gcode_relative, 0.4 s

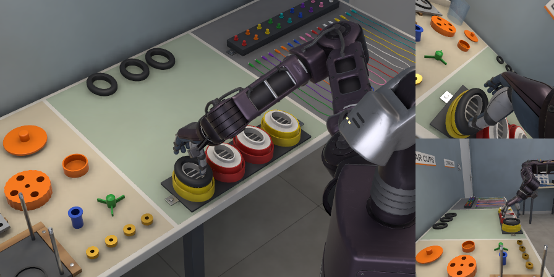R 368 -405 85, 2 -1 -100, 71 -71 2, 67, tips 13 1 105, 18 84 106, 3 78 105, -10 78 102, -24 79 90. Base. Camera 239 596 1061, 7 -74 -67, -100 -8 -1

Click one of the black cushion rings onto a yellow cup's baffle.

G91 G1 X0.3 Y0.1 Z-17.0 A0.0 B0.0 C0.0 S64.2
M100 (thumb) 0.1 -0.7 0.3
M100 (index) -0.1 -4.7 0.3
M100 (middle) 1.0 0.5 0.1
